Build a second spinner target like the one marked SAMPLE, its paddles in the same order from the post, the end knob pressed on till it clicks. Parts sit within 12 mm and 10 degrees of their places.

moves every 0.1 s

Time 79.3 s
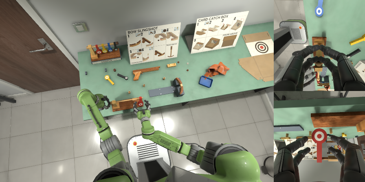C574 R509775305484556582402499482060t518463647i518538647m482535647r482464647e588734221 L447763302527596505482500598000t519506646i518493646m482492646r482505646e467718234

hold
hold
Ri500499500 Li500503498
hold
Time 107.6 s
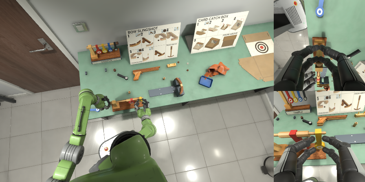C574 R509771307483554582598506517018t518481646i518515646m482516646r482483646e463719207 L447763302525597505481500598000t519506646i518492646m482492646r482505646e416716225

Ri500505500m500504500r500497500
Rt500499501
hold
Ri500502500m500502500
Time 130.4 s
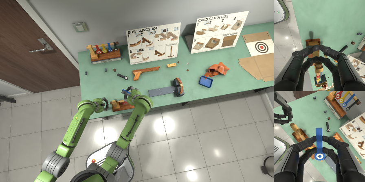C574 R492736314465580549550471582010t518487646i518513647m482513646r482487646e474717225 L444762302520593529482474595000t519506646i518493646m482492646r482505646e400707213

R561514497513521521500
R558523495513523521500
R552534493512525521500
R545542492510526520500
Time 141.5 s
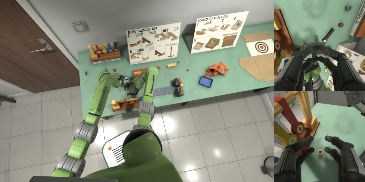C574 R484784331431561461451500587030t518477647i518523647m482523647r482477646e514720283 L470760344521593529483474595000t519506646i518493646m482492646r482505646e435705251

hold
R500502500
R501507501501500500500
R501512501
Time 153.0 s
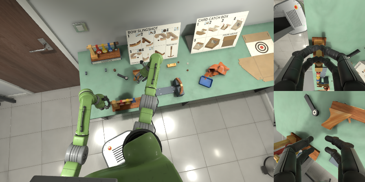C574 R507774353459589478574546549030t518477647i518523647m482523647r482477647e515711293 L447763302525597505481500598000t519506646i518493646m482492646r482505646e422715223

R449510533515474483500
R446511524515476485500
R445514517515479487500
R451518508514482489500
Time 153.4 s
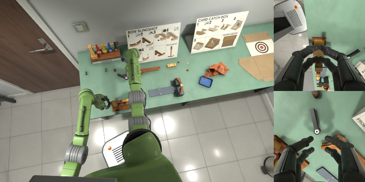C574 R487779366487598486557518580030t518477647i518523647m482523647r482477647e498712297 L447763302525597505481500598000t519506646i518493646m482492646r482505646e422715223

R459520502512486492500
R472521498508491495500
R484519497505495498500
R494512497 Li500504498r500496499
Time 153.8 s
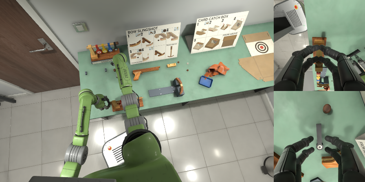C574 R471788368500600499542501591030t518477647i518523647m482523647r482477647e491715294 L447763302525597505481500598000t519506646i518493646m482492646r482505646e422715223

hold
R500500499501500500500
hold
hold
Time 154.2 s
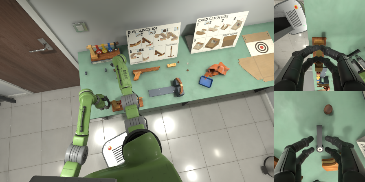C574 R471790368499600500542500591030t518477647i518523647m482523647r482477647e490716294 L447763302525597505481500598000t519506646i518493646m482492646r482504646e422715223

R499505499
R498512500
R498516500
R499514500 Li500503499
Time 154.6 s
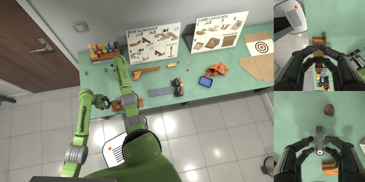C574 R471793369499600500542500591030t518477647i518523647m482523647r482477647e490715295 L447763302525597505481500598000t519506646i518493646m482492646r482505646e422715223

R499508499
hold
R500499498
hold
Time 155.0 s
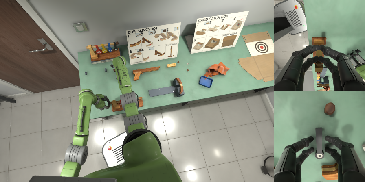C574 R470797369499600500542500591030t518477647i518523647m482523647r482477647e490715296 L447763302525597505481500598000t519506646i518493646m482492646r482504646e422715223

Rt500503500i500497500m500497500r500503500
Rt500505500i500495500m500494500r500506500
Rt500505500i500495500
Rt500505500i500495500m500494500r500506500
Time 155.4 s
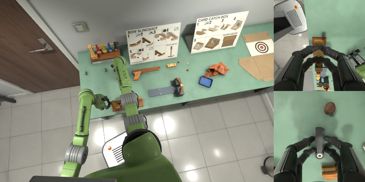C574 R471797369499600500542500591022t518481647i518519647m482519647r482481647e490715296 L447763302525597505481500598000t519506646i518493646m482492646r482504646e422715223

Rt500505500i500495500m500494500r500506500
Rt500505500i500495500m500494500r500506500
Rt500505500i500494500m500494500r500506500
Rt500503499i500495498m500495498r500505498
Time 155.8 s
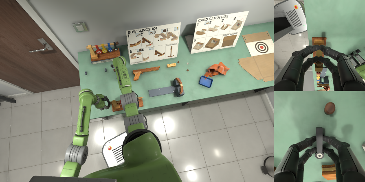C574 R471796369499600500542500591013t518486647i518515648m482515648r482486648e490715296 L447763302525597505481500598000t519506646i518493646m482492646r482505646e422715223

Rt500510495i500485493m500485493r500515493
Rt500516492i500476488m500476487r500524487
Rt500518491i500474487m500473486r500527486
hold
Rm500474487
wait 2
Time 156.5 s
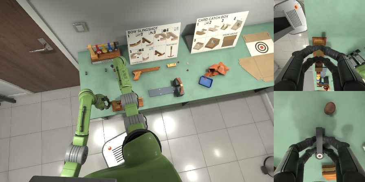C574 R471797369499600500542500591010t518487646i518514646m482513646r482487646e490715296 L447763302525597505481500598000t519506646i518493646m482492646r482504646e422715223

R500490498 L495498497
R501480498 L490496496
R506471498501501501500 L488496496
R513469496501503504500 L491498496
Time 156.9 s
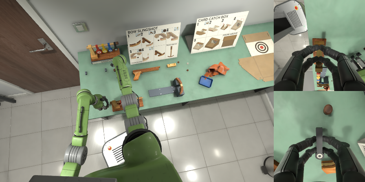C574 R471790369499600501542500591010t518487646i518513646m482513646r482487646e491716294 L444762302525597505481500598000t519506646i518493646m482492646r482504646e421715222

R526470493501506509500 L496501497
R538474490502508512500 L500502498
R549481484503511516500 L502502499r500497499
R555488478504513518500 L501500499500501500500
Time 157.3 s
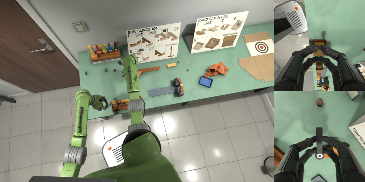C574 R485780365483598505552504586010t518487646i518513646m482513646r482487646e501721285 L443763301525597505481500598000t519506646i518493646m482492646r482505646e421716222

R557495471506515519500 Lr500497498
R554498466507515519500 L499499498500500500500
R551500459510516519500
R547500456512517518500
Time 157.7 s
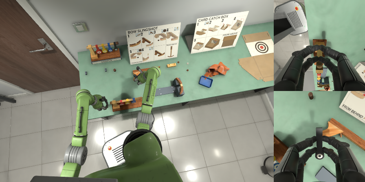C574 R507778353461589521566511574010t518487646i518513646m482513646r482487646e512729265 L443763301525597504482500598000t519506646i518493646m482492646r482505646e421715222

R542499451514519516500
R538497449516521515500
R531495447518522513500
R524493447520523510500
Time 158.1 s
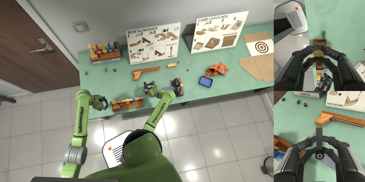C574 R522776334454572552582513556010t518487646i518513646m482513646r482487646e507735239 L443763301525597505482500598000t519506646i518493646m482492646r482505646e420715222

R515492449521524507500
R506494453520524504500
R497497460517521501500
R490500467514517499500
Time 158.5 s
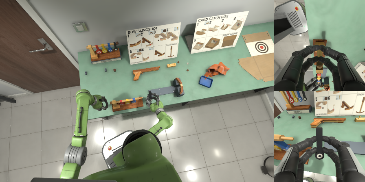C574 R526773316470551581595507530010t518487646i518513646m482513646r482487646e483732220 L443762301525597505482500598000t519506646i518493646m482492646r482505646e421715223

R485502477510512499500
R484503485506507499500
R489502492503503500500
L501499499
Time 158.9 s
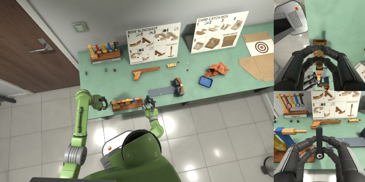C574 R521773310481544588598503520010t518487646i518513646m482513646r482487646e470727214 L443763301525597505482500598000t519506646i518493646m482492646r482505646e421715223

hold
Re498507498
hold
hold
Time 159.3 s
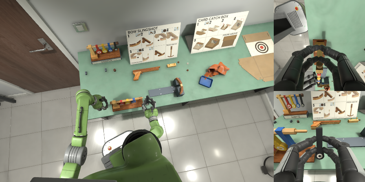C574 R521773310481543588598504519010t518487646i518513646m482513646r482487646e470728214 L443762301525597505482500598000t519506646i518493646m482492646r482505646e421715223

hold
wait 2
L501499499i500504499r500496499
R501500500
Li500504498
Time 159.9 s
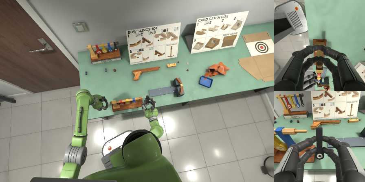C574 R521774310481543588598504520010t518487646i518513646m482513646r482487646e470728214 L443762301525597505482500598000t519506646i518493646m482492646r482505646e421715223

Li500504498
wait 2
R497499498500501500500 L504500500
R493499498 L507500501
R490499497 L508500501
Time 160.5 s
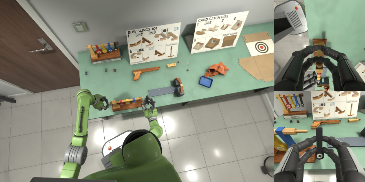C574 R520774310482543588598504519010t518487646i518513646m482513646r482487646e470727213 L445763302525597505482500598000t519506646i518493646m482492646r482505646e421715223

R490499497 L507500501
R491499497
R491499498
R491499498
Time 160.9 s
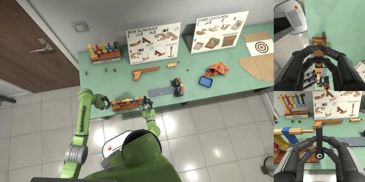C574 R517773309482543588598504519010t518487646i518513646m482513646r482487646e469725209 L446763302525597505482500598000t519506646i518493646m482492646r482505646e422715224

R490499497e498499487 Le500499500
R489499497
R487499497
R486498497 L502499499i500503499
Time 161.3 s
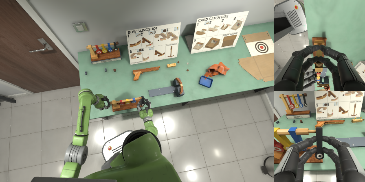C574 R511773308482543588598504519010t518487646i518513646m482513646r482487646e469724203 L446763302525597505482500598000t519506646i518493646m482492646r482505646e422715224

R488499497 L503500499
R493499497
hold
hold
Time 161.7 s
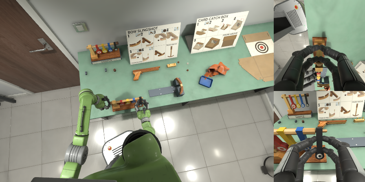C574 R508773308482543588598504519010t518488646i518514646m482513646r482487646e470722199 L447763302525597505482500598000t519506646i518493646m482492646r482505646e422715224

R500500500
hold
hold
Rt500513494i500481491m500480491r500520491
Rt500504499i500493498m500493498r500507498 Lr500497498
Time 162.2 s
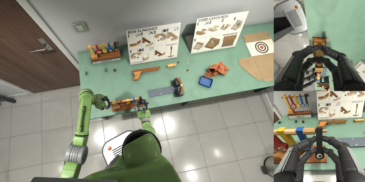C574 R508773308482543588598504519010t518487646i518514646m482513646r482487646e470722198 L447763302525597505482500598000t519506646i518493646m482492646r482505646e422715224

Rt500499500i500501500m500501500r500499500
Rt500499500i500501500m500501500r500499500
Rt500498500i500501500m500501500r500499500
Rt500498500i500502500m500502500r500498500
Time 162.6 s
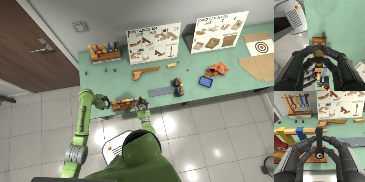C574 R508773308482543588598504519015t518485647i518516647m482516647r482485647e470722198 L447763302525597505482500598000t519506646i518493646m482492645r482505646e422715224

Rt500494499i500505499m500505499r500494499
Rt500495500i500505500
Rm500504500
Rr500498500
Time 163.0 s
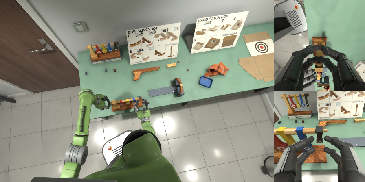C574 R508773308482543588598504519025t518480646i518521647m482520646r482479646e470722198 L447763302525597505482500598000t519506646i518493646m482492645r482505646e422715224

hold
hold
hold
R504494490499501501500t500495500i500504500m500505500r500495500 L491495500
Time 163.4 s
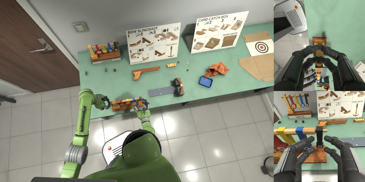C574 R508773308482543588598504519025t518480647i518521647m482521647r482479646e470722198 L447763302525597505482500598000t519506646i518493646m482492645r482505646e422715224

R508487482497501502500i500505500 L479492503
R517479482492502504500 L466491510
R524475487486502507500t500498500 L459493518
R532474496478503512500 L460496522
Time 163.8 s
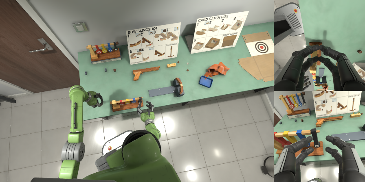C574 R515765301481553582598513515035t518474647i518526647m482525647r482474646e461720210 L433760307526597505482500598000t519506646i518493646m482492645r482505646e418713228

R537476507472503515500 L466500522
R534482519469502516500 L481500513
R527488529468501516500 L494499504
R514494540470498514500
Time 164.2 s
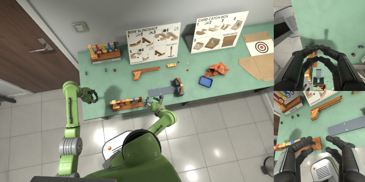C574 R527760310467578554592538501036t518474647i518526647m482526647r482474646e488727222 L426760312525597504482500598000t519506646i518493646m482492645r482505646e415711233

R501498548474496511500
R485502553480494506500 Lr500496499
R474503556485493503500
R466504555490493500500
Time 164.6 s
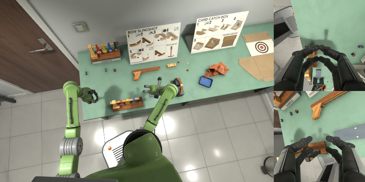C574 R520761331457586527589545498036t518474647i518526647m482526647r482474646e510724244 L426760312525597505482500598000t519506646i518493646m482492646r482505646e415711233

R461503552494493498500
R457504547498493497500 L500499498
R455503545501493496500
R452505543504493495500
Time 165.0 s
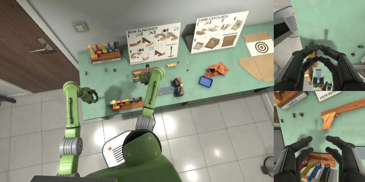C574 R503763351459589519591541506036t518474647i518526647m482526647r482474646e512721263 L426760312525597505482500598000t519506646i518493646m482492646r482505646e415711233

R450505542506493494500
R448507539507493493500
R447509537509493492500
R446512534511492492500
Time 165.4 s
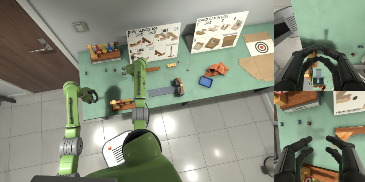C574 R481766368466591523593530519036t518474647i518526647m482526647r482474646e505719275 L426760312525597505482500598000t519506646i518493646m482492646r482505646e415711233

R447515532513491492500
R448520530516490491500
R452526528518490490500
R459532524517490491500
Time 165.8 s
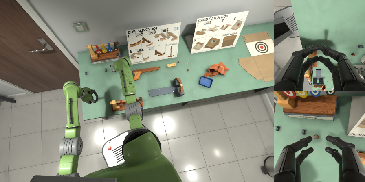C574 R461775381473589536592513537036t518474647i518526647m482526647r482474646e496720282 L426760312525597505482500598000t519506646i518493646m482492646r482505646e415711233

R468534519516491492500
R480532512513493494500
R489526506509496497500
R497516502
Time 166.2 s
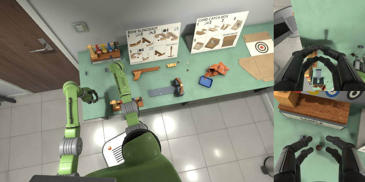C574 R453786386476585546589501545036t518474647i518526647m482526647r482474646e491722283 L426760312525597505482500598000t519506646i518493646m482492646r482505646e415711233

hold
hold
hold
hold
hold
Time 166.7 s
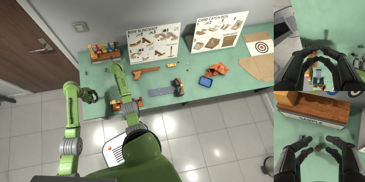C574 R453787386476585547589500545036t518474647i518526647m482526647r482474646e491723283 L426760312525597505482500598000t519506646i518493646m482492646r482505646e415711233

R498504498
R497508498501499499500 Lr500497498
R497512498
R498512499
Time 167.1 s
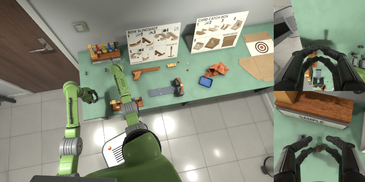C574 R452790386476585547589499546036t518474647i518526647m482526647r482474646e490724283 L426760312525597505482500598000t519506646i518493646m482492645r482505646e415711233

R499512499
R499509499
R500506498
hold
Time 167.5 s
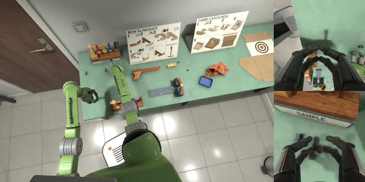C574 R452794386476585547589499546036t518474647i518526647m482526647r482474646e490724284 L426760312525597505482500598000t519506646i518493646m482492645r482505646e415711233

hold
Rt500503500i500497500m500497500r500502500
Rt500505500i500495500m500495500r500504500
Rt500505500i500495500
Rt500505500i500495500m500495500r500504500
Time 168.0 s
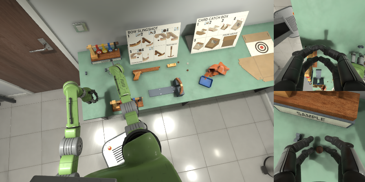C574 R452794386476585547589499546028t518478647i518522647m482522647r482477646e490724284 L426760312525597505482500598000t519506646i518493646m482492645r482505646e415711233

Rt500505500i500495500m500495500r500504500
Rt500505500i500495500m500495500r500504500
Rt500505500i500495500m500495500r500504500
Rt500505500i500495500m500495500r500504500
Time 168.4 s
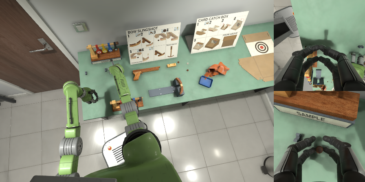C574 R452794386476585547589499546016t518484647i518516647m482518647r482481646e490724284 L426760312525597505482500598000t519506646i518493646m482492645r482505646e415711233

Rt500505500i500495500m500495500r500504500
Rt500505500i500495500m500500499r500499500
Rt500505500i500495500m500500499 Lr500496499
Rt500505500i500495500
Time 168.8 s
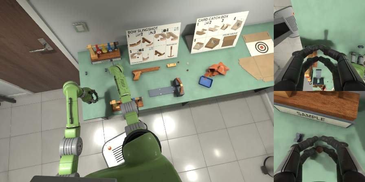C574 R452794386476585547589499546004t518491647i518511647m482517647r482481646e490724284 L426760312525597505482500598000t519506646i518493646m482492645r482505646e415711233

Rt500505500i500494500
Rt500501500i500499499r500501500
Rt500503498i500493497m500493498r500507498
Rt500509495i500485492m500484494r500515495
